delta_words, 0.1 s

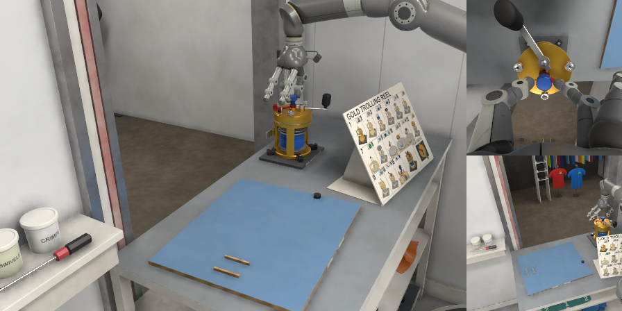R 194 481 1568, 0 100 0, -61 0 -79, 37, tips 0 -31 176, 30 125 157, 0 29 179, -30 124 157. Base. Camera 1522, -2 41 91, 100 4 0

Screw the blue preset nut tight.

R right 0 tipaway 0 close 10t500506499i500501500m500494499r500500500
